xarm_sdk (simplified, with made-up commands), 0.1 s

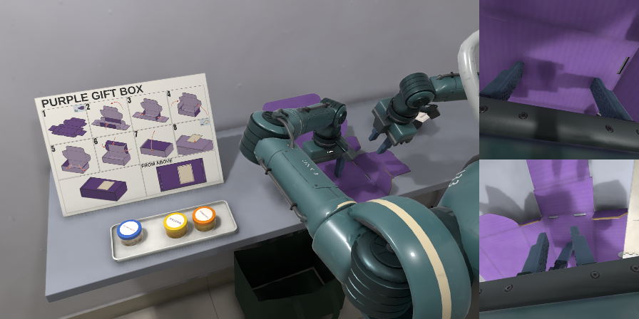R 489 -119 953, 36 1 -93, -93 -1 -36, 33. L 518 23 855, 1 0 -100, 0 100 0, 99. Base. Camera -182 501 1569, 74 -26 -62, -34 -94 -1
right.set_servo_cartesian([488.6, -118.8, 953.1, -158.8, 0.1, -89.5])
right.set_gripper_position(253)
left.set_servo_cartesian([517.9, 23.5, 854.7, 179.9, 0.6, 179.9])
left.set_gripper_position(765)
base.move(0.0, 0.0, 0.0)

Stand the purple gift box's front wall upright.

right.set_servo_cartesian([457.1, -119.5, 950.9, -160.1, 0.1, -89.5])
right.set_gripper_position(527)
left.set_servo_cartesian([517.9, 23.1, 837.8, 178.5, 0.4, 179.9])
left.set_gripper_position(770)
